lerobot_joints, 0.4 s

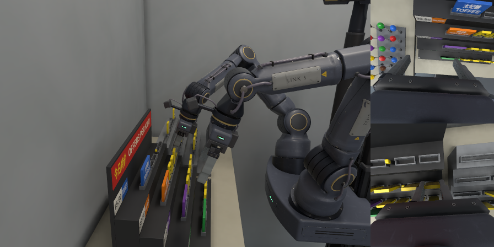R joints -4 41 36 91 -60 61 62, 535 -35 162, 34 0 -94, 0 -100 0, 35. L joints 19 -3 12 102 -18 59 -5, 424 333 274, 34 0 -94, 0 -100 0, 107. Torso joints 473. Base. Camera 421 1008 620, 7 -94 -33, -100 -8 2
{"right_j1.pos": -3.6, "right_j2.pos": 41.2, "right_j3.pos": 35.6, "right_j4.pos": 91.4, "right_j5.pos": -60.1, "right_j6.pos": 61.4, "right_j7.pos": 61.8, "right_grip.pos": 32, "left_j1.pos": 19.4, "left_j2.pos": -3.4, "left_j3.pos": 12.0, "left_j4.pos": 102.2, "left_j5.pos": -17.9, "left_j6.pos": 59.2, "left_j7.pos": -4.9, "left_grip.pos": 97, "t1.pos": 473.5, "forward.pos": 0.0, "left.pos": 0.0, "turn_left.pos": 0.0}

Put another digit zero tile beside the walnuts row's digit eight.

{"right_j1.pos": -3.6, "right_j2.pos": 41.1, "right_j3.pos": 35.7, "right_j4.pos": 91.4, "right_j5.pos": -60.1, "right_j6.pos": 61.4, "right_j7.pos": 61.8, "right_grip.pos": 45, "left_j1.pos": 19.4, "left_j2.pos": -3.4, "left_j3.pos": 12.0, "left_j4.pos": 102.2, "left_j5.pos": -17.9, "left_j6.pos": 59.2, "left_j7.pos": -4.9, "left_grip.pos": 97, "t1.pos": 473.5, "forward.pos": -0.1, "left.pos": -0.2, "turn_left.pos": 0.0}
